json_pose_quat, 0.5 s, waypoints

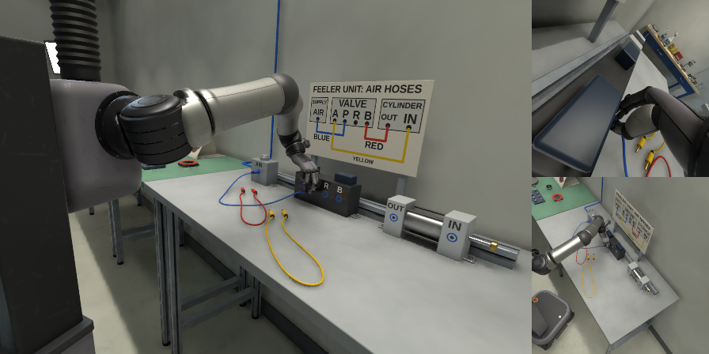R 557 -292 59, 7 -4 -100, -52 -85 0, 11, tips 10 28 104, 19 52 106, 5 52 105, -8 36 47. Base. Camera -287 -524 319, 88 40 -26, 43 -90 5
{"arm": {"position": [0.557, -0.292, 0.059], "rotation": [0.012, 0.962, -0.270, 0.039], "gripper": 0.011, "thumb": [0.010, 0.028, 0.104], "index": [0.019, 0.052, 0.106], "middle": [0.005, 0.052, 0.105], "ring": [-0.008, 0.036, 0.047]}, "base": [0.000, 0.000, 0.000]}

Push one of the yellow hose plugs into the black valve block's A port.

{"arm": {"position": [0.488, -0.265, 0.093], "rotation": [0.003, 0.993, -0.115, 0.036], "gripper": 0.022, "thumb": [0.012, 0.023, 0.105], "index": [0.019, 0.057, 0.106], "middle": [0.005, 0.058, 0.105], "ring": [-0.008, 0.034, 0.054]}}
